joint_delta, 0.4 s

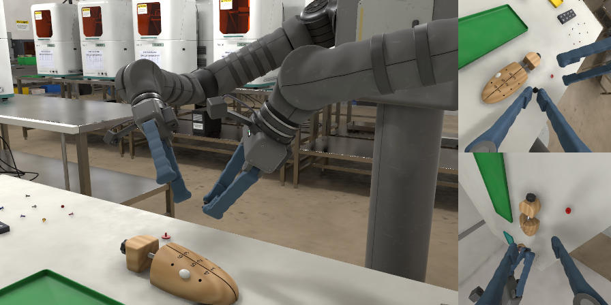R joints 52 39 -53 89 -107 76 53, 602 -87 921, 14 73 -67, -61 -47 -64, 76. L joints 87 35 -103 100 -110 47 23, 587 18 909, 27 -52 -81, -57 -77 30, 11. Camera 975 562 1160, -59 -77 -24, -79 61 0

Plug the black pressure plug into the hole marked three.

R628441392447350608683500 L489463526477428604852489
